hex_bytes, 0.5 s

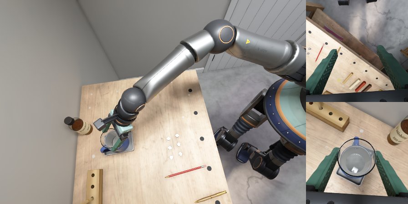R -202 552 93, -53 79 -32, -53 0 85, 70. L 406 312 -61, 0 100 0, 79 0 -62, 80. Camera 689, -7 92 39, 100 8 0

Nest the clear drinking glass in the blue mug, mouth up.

7367F78FD80080080040E800800800800800800000
